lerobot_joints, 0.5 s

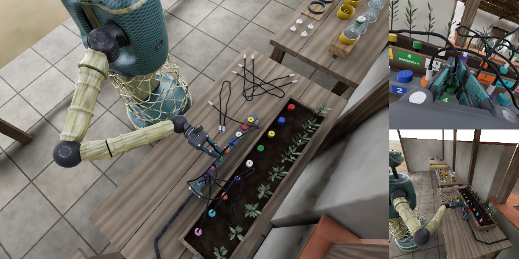R joints 73 68 88 127 -17 64 100, 781 -309 95, 100 -6 -5, -6 -100 0, 11. Torso joints 517. Camera 931 -605 1100, -28 30 -91, 81 59 -5
{"j1.pos": 73.3, "j2.pos": 67.7, "j3.pos": 88.2, "j4.pos": 127.1, "j5.pos": -17.4, "j6.pos": 64.4, "j7.pos": 99.6, "grip.pos": 10, "t1.pos": 517.4}

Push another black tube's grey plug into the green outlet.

{"j1.pos": 73.0, "j2.pos": 67.3, "j3.pos": 87.6, "j4.pos": 126.4, "j5.pos": -16.6, "j6.pos": 64.3, "j7.pos": 99.5, "grip.pos": 0, "t1.pos": 516.8}
